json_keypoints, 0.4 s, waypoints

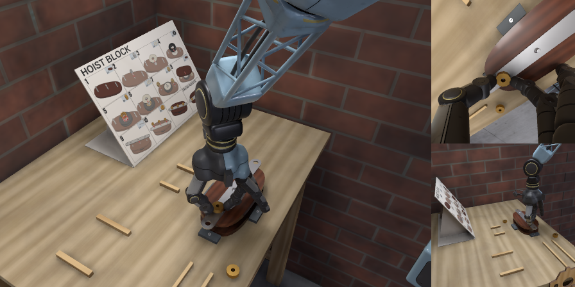R 547 263 76, 1 0 -100, -47 -88 -1, 22, tips 0 -24 176, 30 99 175, 0 22 178, -30 101 174. Camera 160 645 688, 56 -54 -63, -68 -73 2
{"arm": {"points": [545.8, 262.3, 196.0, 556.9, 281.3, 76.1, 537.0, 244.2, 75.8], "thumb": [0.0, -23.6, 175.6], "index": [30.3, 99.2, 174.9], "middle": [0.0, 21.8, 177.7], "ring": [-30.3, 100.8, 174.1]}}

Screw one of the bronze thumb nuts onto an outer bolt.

{"arm": {"points": [547.5, 263.1, 196.4, 561.1, 267.6, 76.5, 536.0, 258.0, 76.4], "thumb": [0.0, -15.8, 172.9], "index": [30.3, 99.0, 175.1], "middle": [0.0, 10.9, 174.1], "ring": [-30.3, 100.7, 174.2]}}
